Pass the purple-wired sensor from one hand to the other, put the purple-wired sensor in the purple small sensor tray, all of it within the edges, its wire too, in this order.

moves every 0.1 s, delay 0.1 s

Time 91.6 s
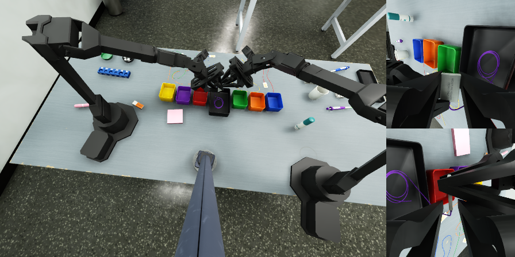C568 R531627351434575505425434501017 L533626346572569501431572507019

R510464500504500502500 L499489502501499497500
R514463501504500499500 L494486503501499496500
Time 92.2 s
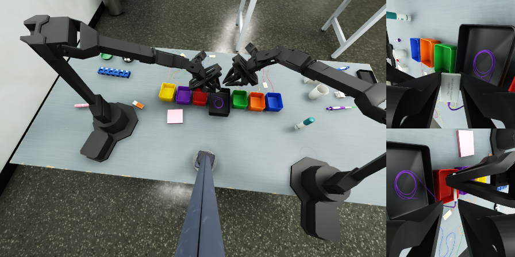C568 R535625351439579504421439502017 L531627346572569501431572506019

R504518504501499478500 L479490502499497494500
R503517504502499477500 L479491502499497494500
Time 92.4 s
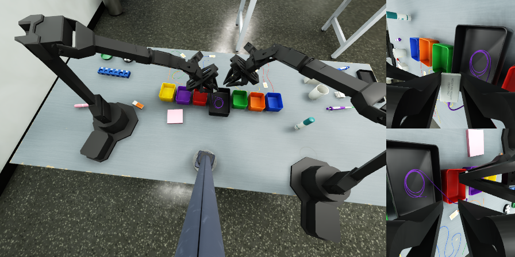C568 R537628351451587503413451502017 L527628347573568501432573504019

R504516504502499477500 L480491502498497494500
R503516504502499477500 L482491502
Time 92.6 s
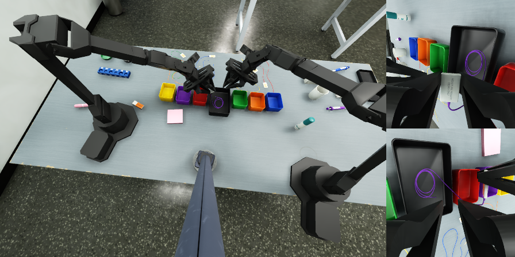C568 R538631352459591503409459502017 L524629346573568501432573504019

R504516504502499477500 L486490502499497495500
R504516504502499477500 L490488502
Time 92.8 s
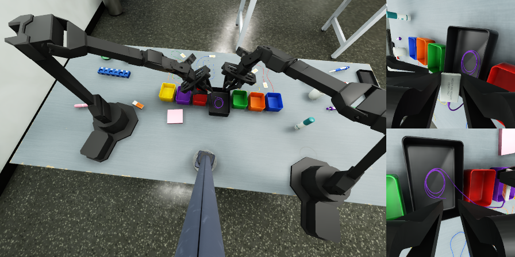C568 R539636352474597503403474501017 L521630346574567501433574502019

R504515504501499478500
R503513504501499479500
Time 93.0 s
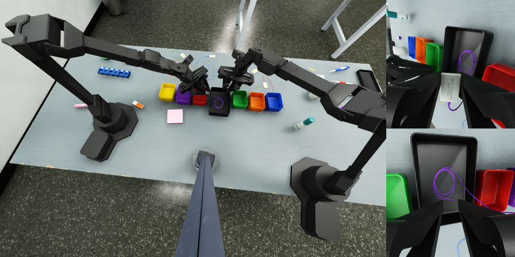C568 R540639353487599503401487501017 L519631347574567501433574500019

R502509504501499483500
R501505503502499487500
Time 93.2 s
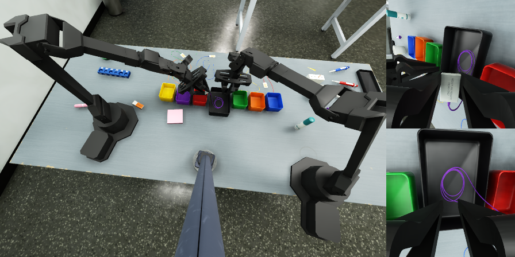C568 R540642353496600503400496501017 L519631346575567501433575500019

hold
hold
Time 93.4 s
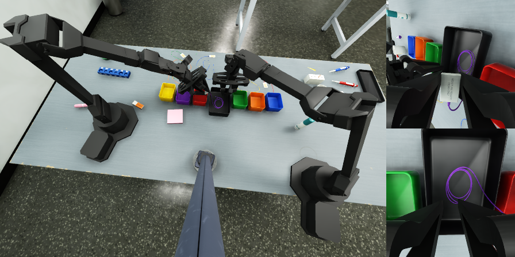C568 R541644353505600503400505500017 L519631346575567501433575500019

R498494502
hold
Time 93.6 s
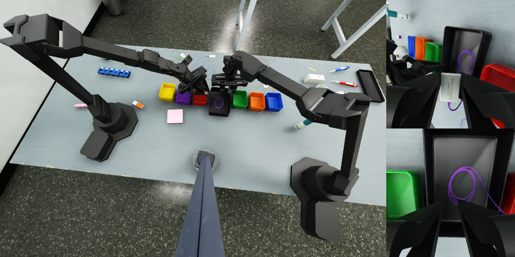C568 R541645353508600503400508500017 L519631346575567501433575500019

R498494501501500501497
R499498500501500501497
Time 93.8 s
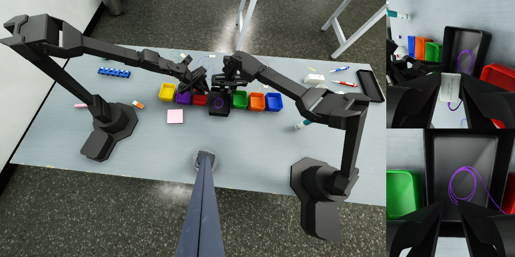C568 R541645353508600503400508499017 L519631346575567501433575500019

R500504498501500500500
R500513497
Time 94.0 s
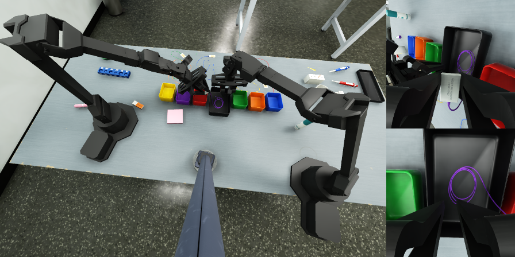C568 R541645353508600503400508499014 L519631346575567501433575500019

R500518495500501500500
R499521495
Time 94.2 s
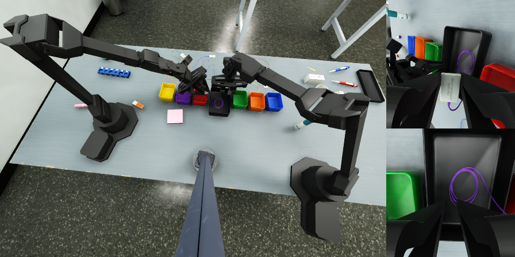C568 R542647353509600503400509500014 L519631346575567501433575500019

R499521496
R498520497
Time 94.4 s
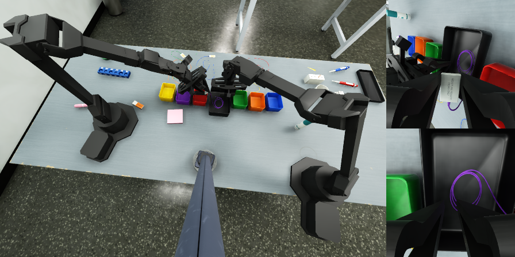C568 R542651352509600503400509500014 L519631346575567501433575500019

R498517499
R498513499
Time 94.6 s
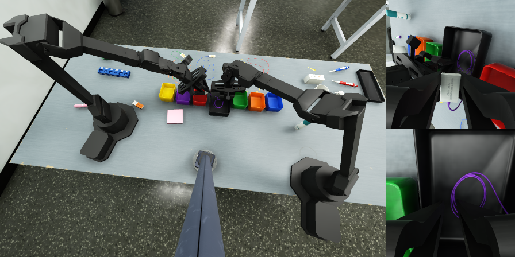C568 R542654351509600503400509500014 L519631347574567501433575500019

R498509500
R498504500
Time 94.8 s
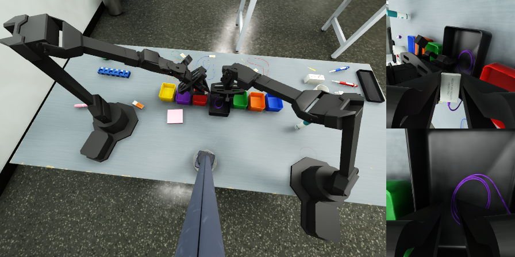C568 R542658351509600503400509500014 L519631347574567501433575500019

R499502500501500500487
hold
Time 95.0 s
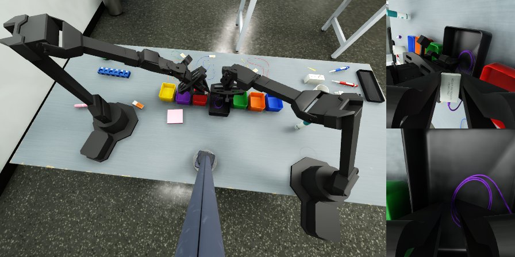C568 R542658351509600503400509500013 L519631347574567501433575500019

hold
hold
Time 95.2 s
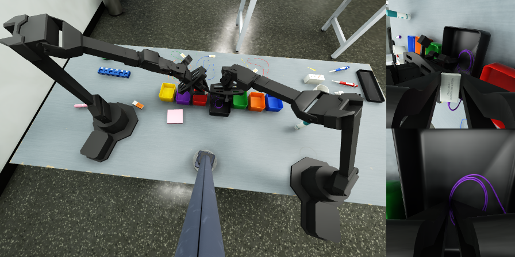C568 R541658351509600503400509500001 L519631347574567501433575500019

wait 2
R499485502502500502500 L502479501501500495500
R497469504503500503500 L504473501
R496456505 L504466501
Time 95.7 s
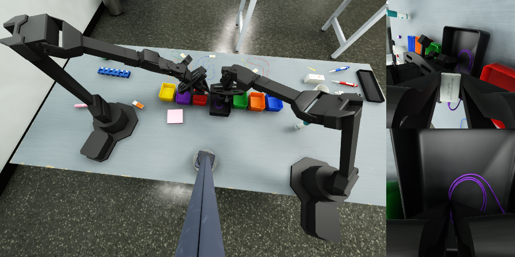C568 R541658351509600504400509500000 L519631347575567501433575500019

R496444505 L505459502
R495435505 L504455502
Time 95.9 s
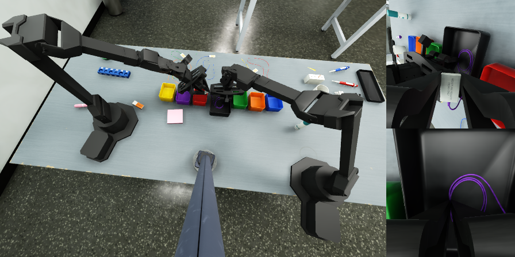C568 R542656351510599502400510500000 L519629346574567501433574498019

R496430505 L503453502502501495500
R496429504 L502453502
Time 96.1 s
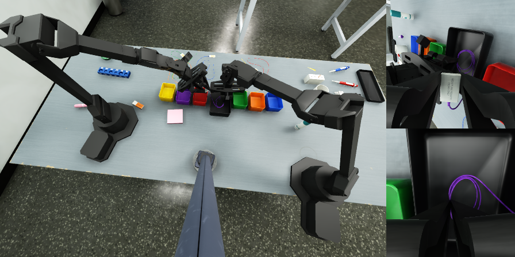C568 R541651351510599502401510500000 L519625346575567501433575498019

R497432503 L502455502502501495500
R497439503 L502459501
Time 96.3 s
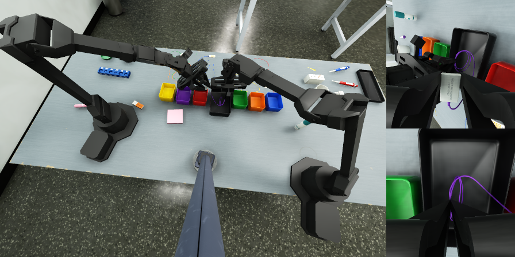C568 R541646352510599502401510500000 L519622346575567500433575498019

R498447502 L501464501
R498456502
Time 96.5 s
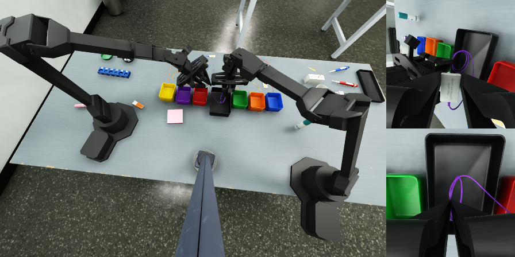C568 R541639352510599502401510500000 L519618346575567500433575499019

hold
hold
